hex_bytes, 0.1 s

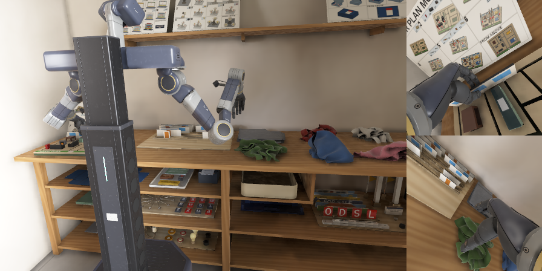R 159 253 1343, 0 100 0, 17 0 99, 96, tips 15 -12 123, 21 106 124, 4 106 125, -13 107 122, -28 104 102. L -846 411 1697, 1 100 4, -12 5 -99, 13, tips 15 -32 125, 24 -61 125, 6 -60 125, -10 -41 60, -22 -40 54. Base. Camera 477, -1 26 97, 100 3 0

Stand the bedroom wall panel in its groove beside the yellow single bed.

800800800800800800000800800800800800800800800800800800800800800800800800800800800800DCE8008008008008008008008008008008008007F37F57F4800800800
